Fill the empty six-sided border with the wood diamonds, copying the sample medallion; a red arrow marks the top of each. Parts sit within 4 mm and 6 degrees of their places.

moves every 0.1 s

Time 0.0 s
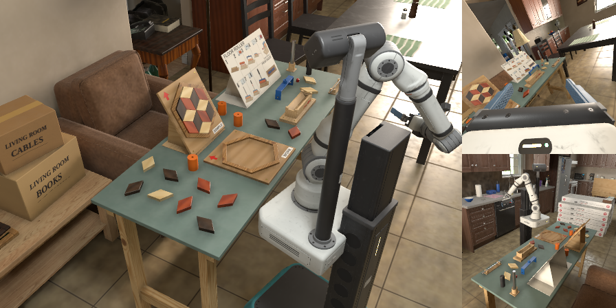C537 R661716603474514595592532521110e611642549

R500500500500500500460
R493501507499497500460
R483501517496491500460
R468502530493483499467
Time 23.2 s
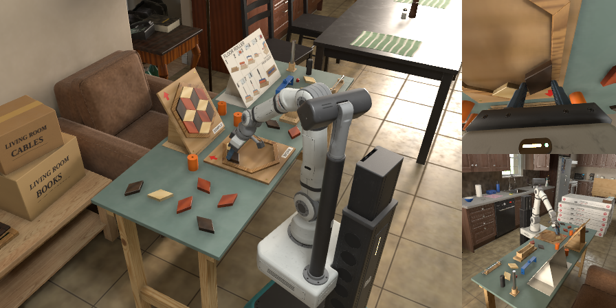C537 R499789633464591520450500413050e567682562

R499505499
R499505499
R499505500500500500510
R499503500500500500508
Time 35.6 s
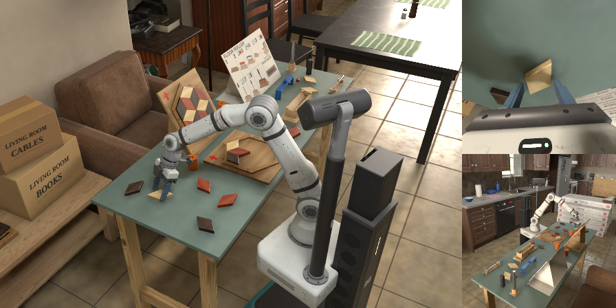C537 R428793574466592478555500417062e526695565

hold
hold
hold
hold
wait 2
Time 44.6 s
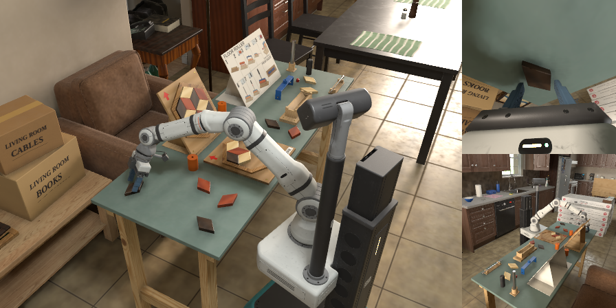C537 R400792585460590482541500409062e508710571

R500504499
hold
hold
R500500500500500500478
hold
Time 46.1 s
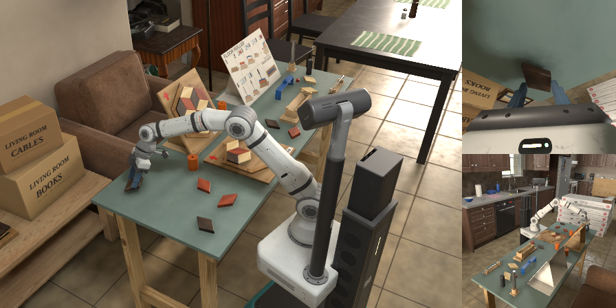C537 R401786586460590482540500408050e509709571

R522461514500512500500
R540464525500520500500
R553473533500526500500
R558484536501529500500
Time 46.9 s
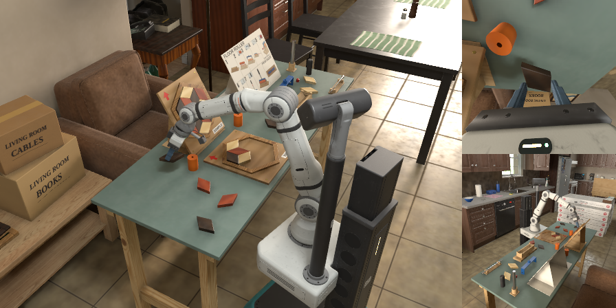C537 R439771611457590511473499404050e541688567

R547499529500524499500
R546500529500523500500
R546500528501523500500
R546500528501523499500
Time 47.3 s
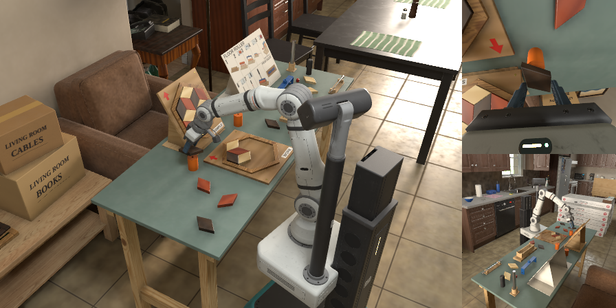C537 R458771623463590525443499418050e552684565

R548500529500524499500
R552501532500526499500
R557502534500528500500
R561503535500530499500
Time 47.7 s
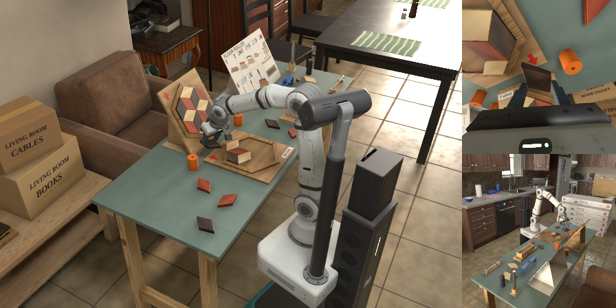C537 R479772636474590536417499444050e560683563

R563504537500531499500
R563505537500531499500
R562511536501530499500
R559516534501528499500
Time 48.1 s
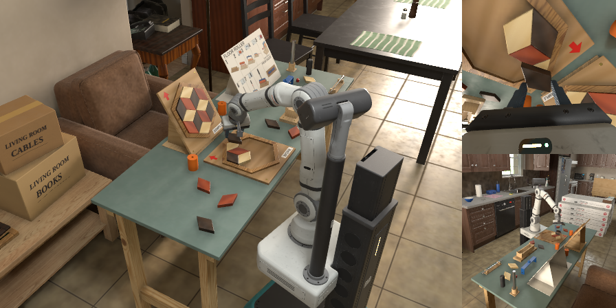C537 R504775651491590543402499482050e564682563

R544523525500522499500
R526527515500514499500
R511524507
R504516502
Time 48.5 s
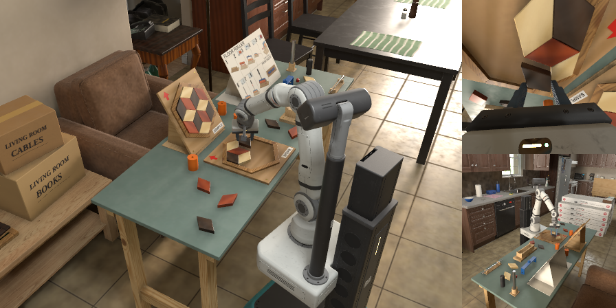C537 R514785657500590544400500499050e562683569

hold
R500502499
hold
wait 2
R499500501
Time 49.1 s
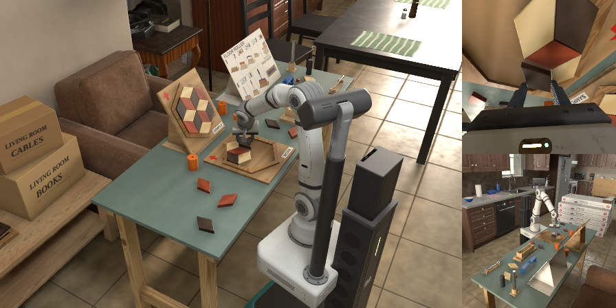C537 R514786657499590544400500499050e562683569

R499501501500501501500
R499502501
R500503500
R500504499
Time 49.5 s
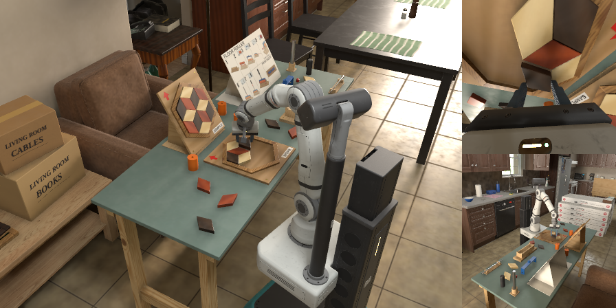C537 R513787657499590544400499500050e561684570

R500505499
R499505499
R499505500
R499504500
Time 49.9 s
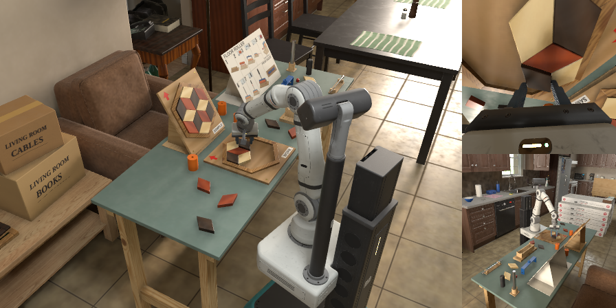C537 R513789657499590544400499500050e560684571

R498503500
R498502500500500500510
R498501500500500500508
hold
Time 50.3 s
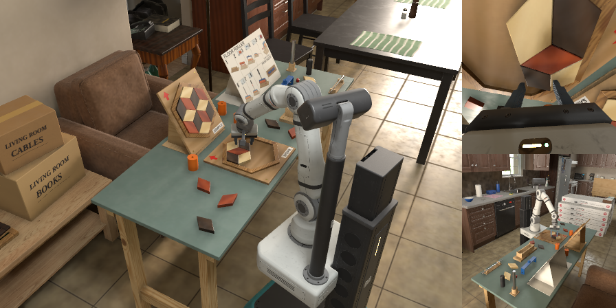C537 R512790657499590544400499500060e560684571

hold
hold
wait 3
R500493500
R502487501500501500510
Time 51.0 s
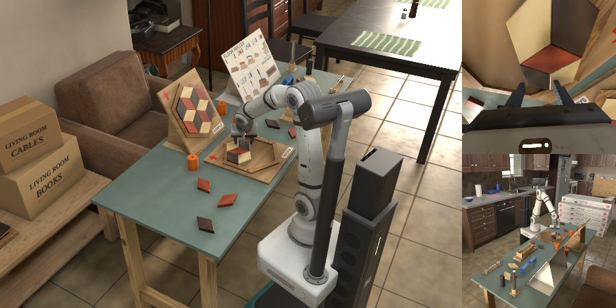C537 R512788657499590544400499500058e560684571

R512482506500504500500
R525484513500509500500
R542488522500516500500
R554494528499522500500
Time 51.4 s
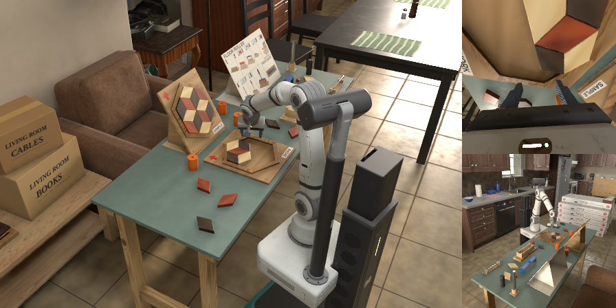C537 R524783664506590543401499516068e563683570

R562498531499524499500
R563500532499525499500
R562501531499525499500
R562501531499525500500
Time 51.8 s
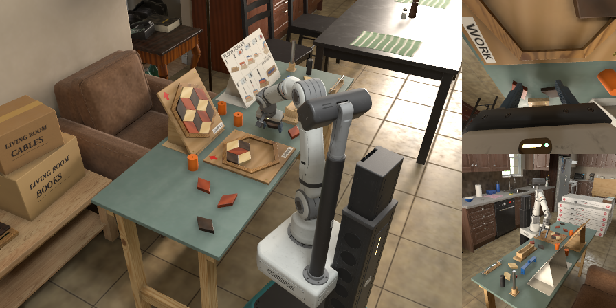C537 R549783677520591537412500548068e565685577

R562503531500524500500
R560504530500523499500
R549508525500519499500
R535510518500514499500
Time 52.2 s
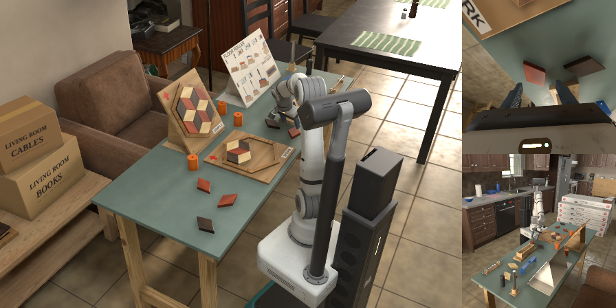C537 R570785688529591529430500571068e568688589

R519511509500508499500
R508510504
hold
R500502500
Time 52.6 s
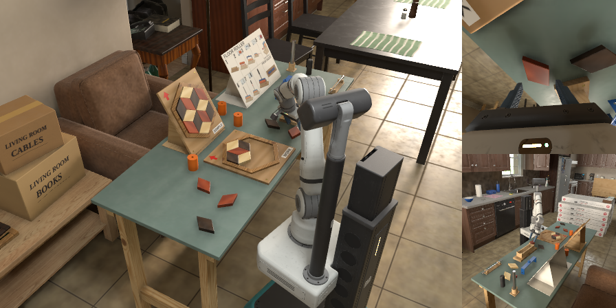C537 R574788690531591527433501574068e569690593

hold
hold
R501506500500500501500
R502512500501500501494
R502514500
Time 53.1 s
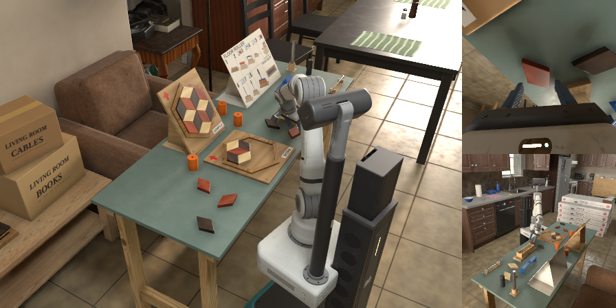C537 R574791690530591528433499574062e569691594

R500511499
R500507499
R500504500
hold
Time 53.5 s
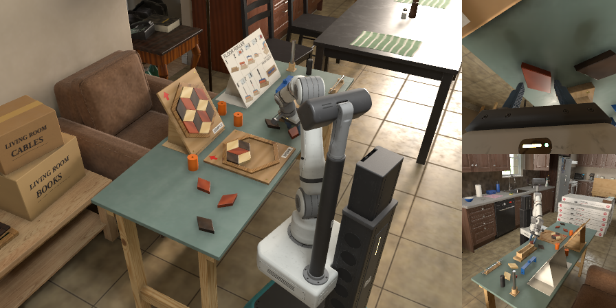C537 R574794690531591528433499574062e569691595

hold
R500500500500500500478
hold
hold
hold
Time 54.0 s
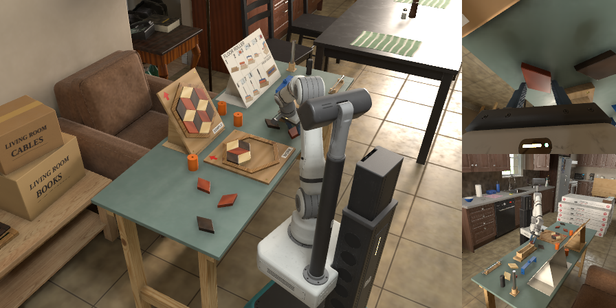C537 R574794690531591528433499574051e569691596

hold
hold
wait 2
R500494500
R499487500500499500500
